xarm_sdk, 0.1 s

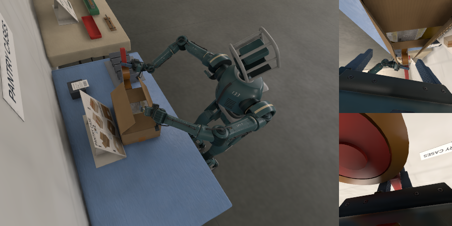R 603 -539 289, 92 -19 33, 11 96 26, 22. L 567 -112 279, -7 -75 -66, 92 -31 25, 110. Base. Camera 864 538 1240, -33 -49 -81, -90 42 11
right.set_servo_cartesian([602.5, -539.2, 288.7, 37.8, 65.4, 28.7])
right.set_gripper_position(169)
left.set_servo_cartesian([566.7, -111.9, 279.1, 159.0, 44.8, 56.1])
left.set_gripper_position(850)
base.move(0.0, 0.0, 0.0)

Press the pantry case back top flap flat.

right.set_servo_cartesian([602.4, -524.2, 288.9, 37.0, 65.8, 29.5])
right.set_gripper_position(3)
left.set_servo_cartesian([555.7, -97.8, 278.7, 159.0, 44.8, 57.3])
base.move(12.5, -0.6, -1.1)
